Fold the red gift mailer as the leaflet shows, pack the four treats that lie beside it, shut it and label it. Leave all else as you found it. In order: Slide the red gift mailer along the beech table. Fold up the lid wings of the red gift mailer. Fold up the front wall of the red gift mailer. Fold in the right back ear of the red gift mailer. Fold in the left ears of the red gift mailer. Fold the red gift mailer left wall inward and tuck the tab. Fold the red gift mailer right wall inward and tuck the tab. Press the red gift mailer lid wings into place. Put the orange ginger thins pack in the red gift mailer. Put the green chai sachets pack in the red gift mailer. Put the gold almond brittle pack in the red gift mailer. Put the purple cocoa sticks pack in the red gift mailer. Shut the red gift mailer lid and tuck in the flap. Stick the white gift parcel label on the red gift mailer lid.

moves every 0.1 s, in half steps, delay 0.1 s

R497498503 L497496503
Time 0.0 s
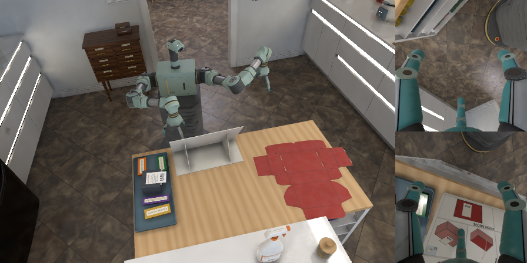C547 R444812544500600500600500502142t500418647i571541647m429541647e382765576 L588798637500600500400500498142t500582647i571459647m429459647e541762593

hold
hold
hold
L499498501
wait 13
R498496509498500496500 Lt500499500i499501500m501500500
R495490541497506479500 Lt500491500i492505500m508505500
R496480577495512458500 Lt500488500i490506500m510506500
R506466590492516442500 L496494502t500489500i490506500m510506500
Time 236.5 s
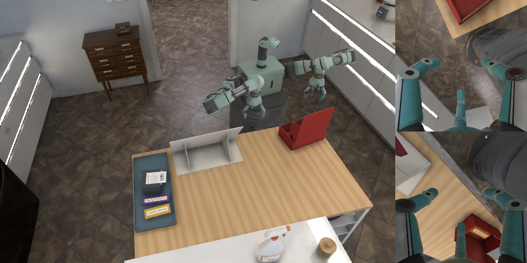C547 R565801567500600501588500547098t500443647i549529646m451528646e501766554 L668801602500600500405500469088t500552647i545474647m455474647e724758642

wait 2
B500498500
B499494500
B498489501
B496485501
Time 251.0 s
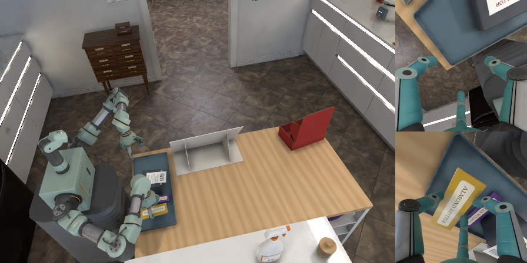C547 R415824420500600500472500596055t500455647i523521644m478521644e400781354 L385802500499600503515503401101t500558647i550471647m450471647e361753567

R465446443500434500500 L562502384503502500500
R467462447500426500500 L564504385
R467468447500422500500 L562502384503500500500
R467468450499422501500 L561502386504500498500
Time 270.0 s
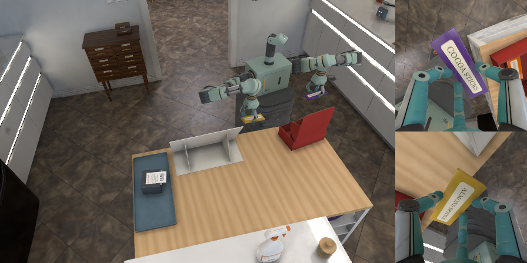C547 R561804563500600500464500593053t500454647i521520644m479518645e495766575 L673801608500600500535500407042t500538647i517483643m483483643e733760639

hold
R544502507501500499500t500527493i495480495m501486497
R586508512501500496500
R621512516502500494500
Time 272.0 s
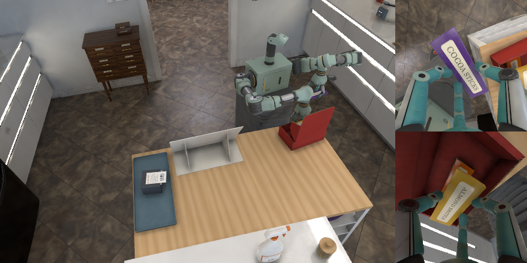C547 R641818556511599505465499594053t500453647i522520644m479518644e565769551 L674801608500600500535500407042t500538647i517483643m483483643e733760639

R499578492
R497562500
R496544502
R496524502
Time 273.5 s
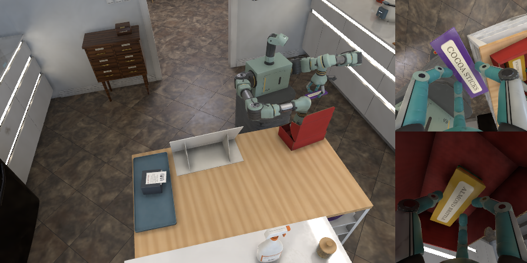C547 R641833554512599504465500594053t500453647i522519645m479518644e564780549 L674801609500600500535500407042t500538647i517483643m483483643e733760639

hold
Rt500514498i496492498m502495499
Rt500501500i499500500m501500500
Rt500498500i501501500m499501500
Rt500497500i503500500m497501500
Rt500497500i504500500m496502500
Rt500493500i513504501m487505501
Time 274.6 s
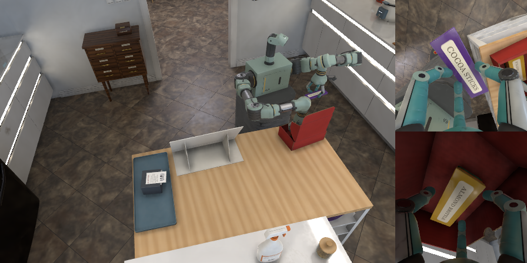C547 R641833554512599504465500594098t500437647i547530646m455528646e564780549 L674801609500600500535500407042t500538647i517483643m483483643e733760639

Rt500505500m496501500
hold
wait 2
R499486501
R499462501499500504500i500499501
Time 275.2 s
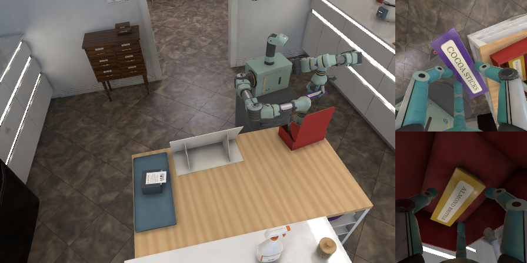C547 R641833554512599504465500594100t500442647i550530646m450529646e564780549 L674801609500600500535500407042t500538647i517483643m483483643e733760639

R496428507496500510500
R490396515493500520500
R473396537493500520500
R446420567494502516500
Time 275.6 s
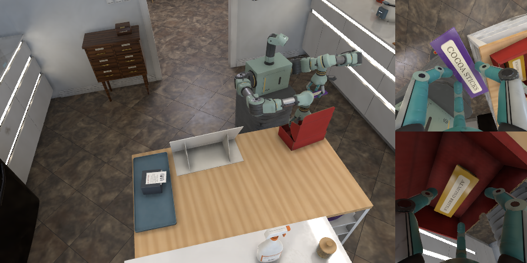C547 R640821555505600502465500594100t500442647i550529647m450529646e567772551 L673801608500600500535500407042t500538647i517483643m483483643e733760639

R413454581498510509500
R387472574501522501500
R374478549504534498500 L478504483
R370480524507542498500 L446514452
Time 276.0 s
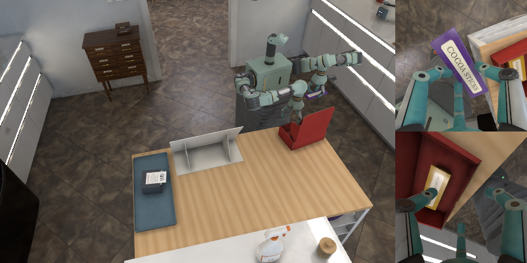C547 R627813567500600500472500596100t500442647i550529647m450529646e560763553 L674801609500600500535500407042t500538647i517483643m483483643e733760639

R374480506508546497500 L417526424
R376480495508548497500 L401532407
R386480490508550497500 L395534402
R406484486507550498500 L393534403
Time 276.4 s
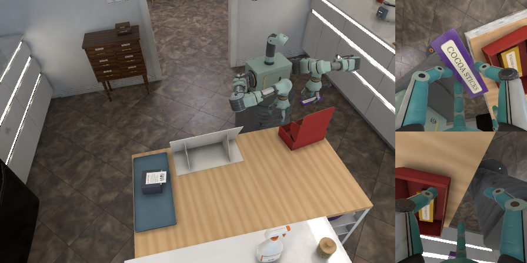C547 R606810568503600504498496600100t500442647i550529647m450529646e539765553 L661806596500600501535501406042t500538647i517483643m483483643e725761626

R429488480507550498500 L396532403497502500500
R453492472507550498500 L400532404
R468496464507550498500 L420530394
R476498460507550498500 L450524381
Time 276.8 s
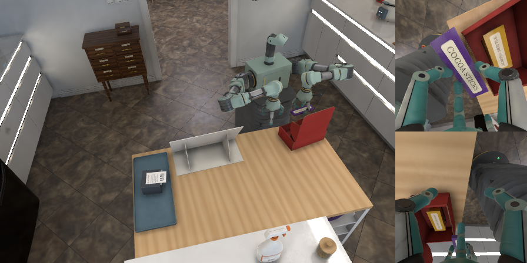C547 R594808564506600507526492596100t500442647i550529647m450529646e524767557 L644811580501600501535500406042t500538647i517483643m483483643e709762609

R478498462507550498500 L485522375
R478496462507550498500 L519526378
R481496470505540497500 L534526407
L529516446
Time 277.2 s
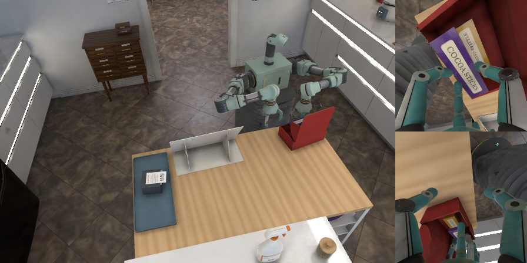C547 R590808557510599509553487584100t500442647i550529647m450529646e519770558 L641816559500600501535500406042t500538647i517483643m483483643e698764601

R497498495500510500500
hold
hold
hold
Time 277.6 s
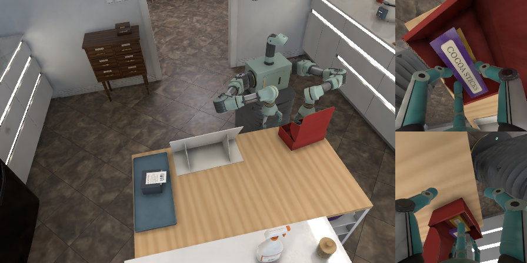C547 R589808555511599509558487580100t500442647i550529647m450529646e517771559 L643818554500600500535500406042t500538647i517483643m483483643e697765600

R500498503500500500500
hold
R498496496501510499500 L502506504
R493496483503524497500 L500524503
R487496472505538497500 L500540503
R481498464505546497500 L500550503500498500500
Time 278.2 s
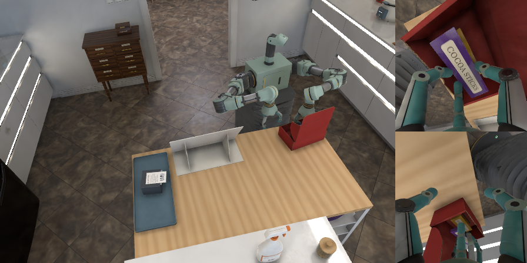C547 R589808554512599509562486577100t500442647i550529647m450529646e516771559 L643819554500600500535500406042t500538647i517483643m483483643e697766600

R479498463505550497500 L500546503
R478496462505550497500 L500538506
R478496462505550497500 L500528506
R476496463507550498500 L502522504
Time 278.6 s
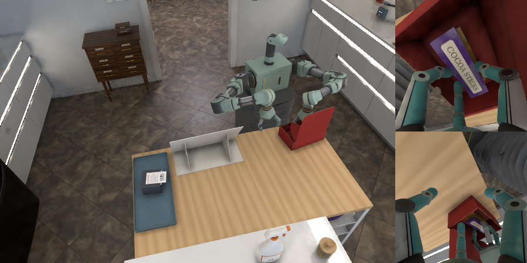C547 R586808548516598508580482557100t500442647i550529647m450529646e512773560 L643827554500600500535500407042t500538647i517483643m483483643e698771598

R481498470505542497500 L500516503
R489498482504526498500
hold
hold
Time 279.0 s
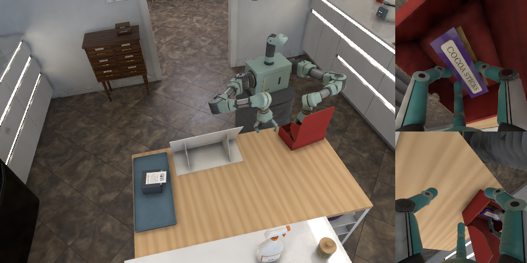C547 R582808542520598508591479535100t500442647i550529647m450529646e509775561 L643831554500600500536500407042t500538647i517483643m483483643e699774598

hold
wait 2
R503496505
hold
R504496504
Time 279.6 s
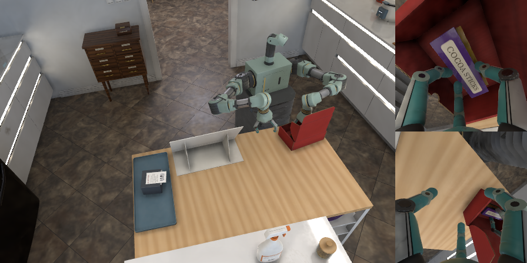C547 R582808542520598508592479534100t500442647i550529647m450529646e510775561 L643831554500600500536499407042t500538647i517483643m483483643e699774598

hold
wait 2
Lt500477493i490512495m509512495
Lt500488497i501506500m499506500
Lt500512501i523493505m477493505
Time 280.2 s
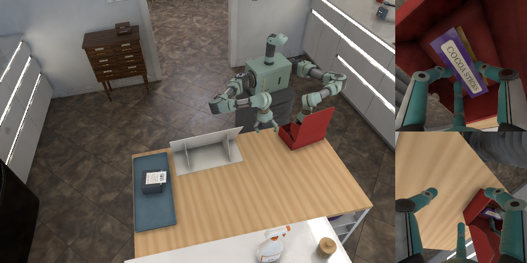C547 R583808542520598508592479534100t500442647i550529647m450529646e510775561 L643831554500600500536499407042t500538647i517483643m483483643e699774598

Lt500526500i539484504m461484504
Lt500529499i541483501m459483501
Lt500521498i526488498m474488498
Lt500509499i510496498m490496498
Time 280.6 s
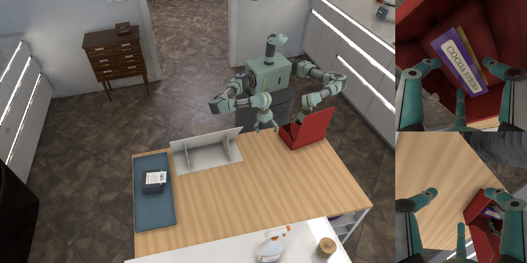C547 R583808542520598508592479534100t500442647i550529647m450529646e510775561 L643831554500600500535500406101t500560647i550470648m451470648e699774598

Li502499500
hold
Li499500500
hold
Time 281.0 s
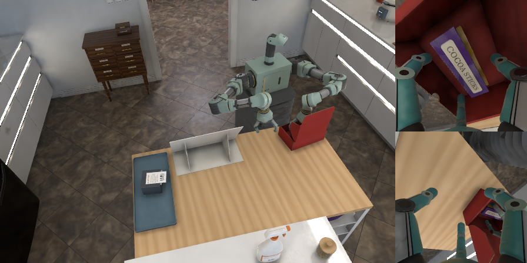C547 R583808542520598508592479534100t500442647i550529647m450529646e510775561 L643831555500600500535500406121t500569646i560466647m441466646e699774598

hold
Lt500499500
hold
L503494503
L502472504500498503500
L502444507500494506500
L499406513501486508500
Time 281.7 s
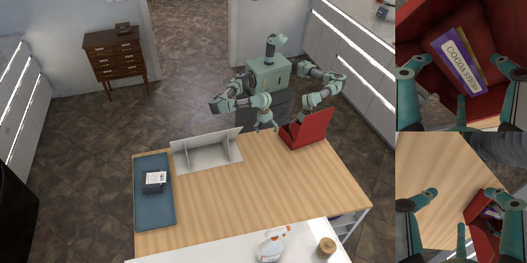C547 R583808542520598508592479534100t500442647i550529647m450529646e510775561 L643830555500600500536500407120t500568646i559466647m441466646e699773598

L500384518501478511500
L500384521501470517500e514462520
L499398523501462523500e522480520
L500416521502458525500
